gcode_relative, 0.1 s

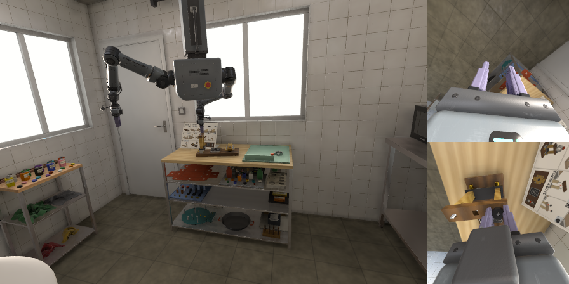R 488 -76 224, 0 0 -100, 97 -26 0, 25. L 169 620 416, 0 0 -100, 100 0 0, 40. Base. Camera -1606 239 655, 95 -19 -25, -21 -97 -7

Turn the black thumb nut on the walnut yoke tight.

T1 G91 G1 X0.0 Y0.0 Z0.0 A-0.1 B0.0 C-12.0 S15.0
